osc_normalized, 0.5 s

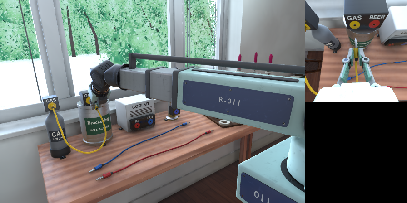R 279 -738 1014, 0 -74 -68, -100 0 1, 13. Base. Camera 502 115 1269, -49 -82 -29, -85 52 -5

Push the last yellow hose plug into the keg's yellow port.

[0.003, -0.028, 0.000, 0.000, 0.000, 0.000, 1.00, 0.000, 0.000, 0.000]
